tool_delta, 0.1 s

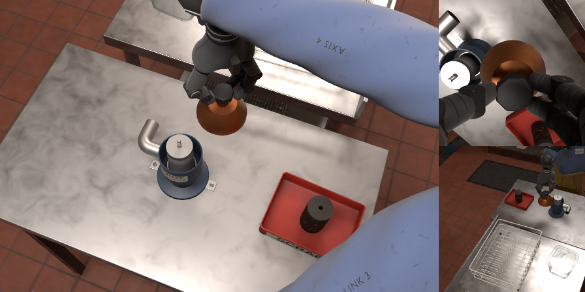R 22 788 508, 1 100 0, 90 -1 43, 32, tips 0 -27 176, 15 28 178, -15 28 178. Camera 1918, 2 90 44, 100 -2 0

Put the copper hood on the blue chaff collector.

R492457481501499494485t500528489i500478492m500478492
